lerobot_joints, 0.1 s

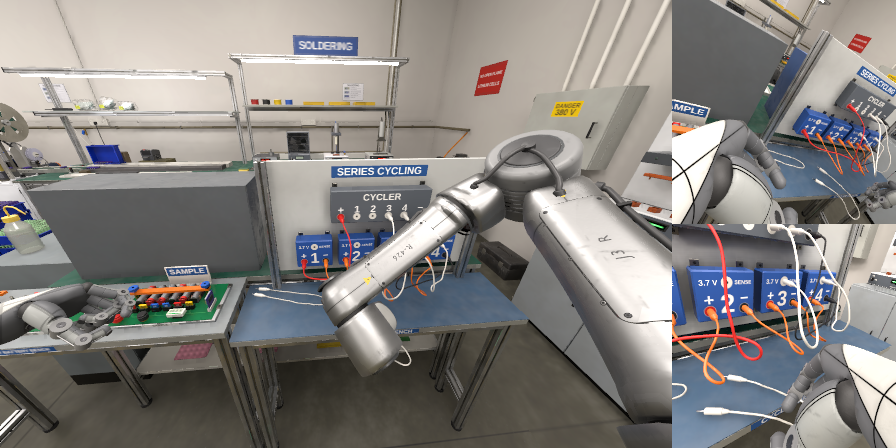R joints 108 40 -107 128 -123 87 -3, 519 -94 870, 37 26 -89, 62 -78 3, 11, tips 17 31 122, 18 71 124, 7 47 80, -11 44 72. L joints 3 54 29 111 -73 81 -144, 441 339 1022, -11 -88 -47, -99 8 9, 11, tips 17 -31 122, 18 -70 123, 7 -47 80, -11 -43 71. Torso joints 610. Base. Camera 146 -5 1340, 90 -7 -44, -8 -100 0
{"right_j1.pos": 107.9, "right_j2.pos": 39.7, "right_j3.pos": -106.7, "right_j4.pos": 128.0, "right_j5.pos": -123.1, "right_j6.pos": 87.2, "right_j7.pos": -3.3, "right_grip.pos": 11, "right_thumb_x.pos": 16.5, "right_thumb_y.pos": 31.3, "right_thumb_z.pos": 122.0, "right_index_x.pos": 18.0, "right_index_y.pos": 70.8, "right_index_z.pos": 123.6, "right_middle_x.pos": 6.9, "right_middle_y.pos": 47.2, "right_middle_z.pos": 79.9, "right_ring_x.pos": -10.7, "right_ring_y.pos": 43.5, "right_ring_z.pos": 71.6, "left_j1.pos": 3.0, "left_j2.pos": 53.6, "left_j3.pos": 29.5, "left_j4.pos": 110.6, "left_j5.pos": -72.6, "left_j6.pos": 81.2, "left_j7.pos": -144.0, "left_grip.pos": 10, "left_thumb_x.pos": 16.6, "left_thumb_y.pos": -31.5, "left_thumb_z.pos": 121.9, "left_index_x.pos": 17.8, "left_index_y.pos": -70.3, "left_index_z.pos": 123.4, "left_middle_x.pos": 6.8, "left_middle_y.pos": -46.7, "left_middle_z.pos": 80.4, "left_ring_x.pos": -10.8, "left_ring_y.pos": -43.3, "left_ring_z.pos": 71.2, "t1.pos": 609.9, "forward.pos": 0.0, "left.pos": 0.0, "turn_left.pos": 0.0}

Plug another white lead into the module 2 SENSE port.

{"right_j1.pos": 104.3, "right_j2.pos": 39.1, "right_j3.pos": -109.9, "right_j4.pos": 124.2, "right_j5.pos": -131.3, "right_j6.pos": 80.1, "right_j7.pos": -7.5, "right_grip.pos": 11, "right_thumb_x.pos": 16.3, "right_thumb_y.pos": 30.8, "right_thumb_z.pos": 122.1, "right_index_x.pos": 18.0, "right_index_y.pos": 70.7, "right_index_z.pos": 123.6, "right_middle_x.pos": 6.9, "right_middle_y.pos": 47.5, "right_middle_z.pos": 80.1, "right_ring_x.pos": -10.8, "right_ring_y.pos": 43.9, "right_ring_z.pos": 70.9, "left_j1.pos": 3.0, "left_j2.pos": 53.6, "left_j3.pos": 29.5, "left_j4.pos": 110.6, "left_j5.pos": -72.6, "left_j6.pos": 81.2, "left_j7.pos": -143.9, "left_grip.pos": 10, "left_thumb_x.pos": 16.4, "left_thumb_y.pos": -31.6, "left_thumb_z.pos": 121.7, "left_index_x.pos": 17.6, "left_index_y.pos": -70.0, "left_index_z.pos": 123.2, "left_middle_x.pos": 6.8, "left_middle_y.pos": -46.8, "left_middle_z.pos": 80.7, "left_ring_x.pos": -10.8, "left_ring_y.pos": -43.2, "left_ring_z.pos": 71.3, "t1.pos": 609.3, "forward.pos": 0.0, "left.pos": 0.0, "turn_left.pos": 0.0}
